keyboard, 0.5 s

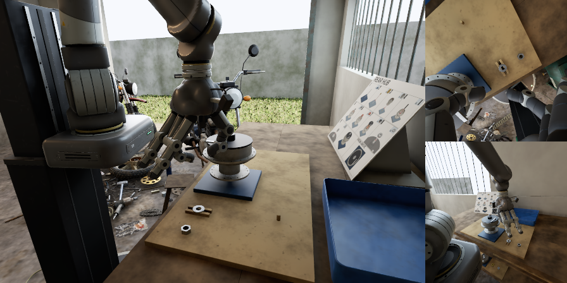R -33 217 517, 0 100 0, -83 0 -56, 37, tips 0 -31 158, 30 122 159, 0 29 160, -30 123 159. Camera 361, -1 33 94, 100 3 0

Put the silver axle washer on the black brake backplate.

> a10 f50 s16 e38 x1
